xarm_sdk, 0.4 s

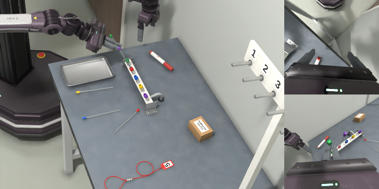R 599 -173 151, 79 41 -46, 35 -91 -22, 5. L 610 69 64, 0 0 -100, 0 100 0, 110. Camera 1219 -1393 1409, -25 62 -74, 88 46 9
right.set_servo_cartesian([599.3, -172.5, 150.5, -154.5, -59.6, -1.6])
right.set_gripper_position(42)
left.set_servo_cartesian([610.3, 68.6, 64.0, 179.9, -0.1, -180.0])
left.set_gripper_position(850)

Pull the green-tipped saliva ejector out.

right.set_servo_cartesian([603.7, -164.1, 141.5, -155.1, -59.7, 0.1])
right.set_gripper_position(0)
left.set_servo_cartesian([609.9, 68.4, 64.1, 179.9, -0.1, -180.0])
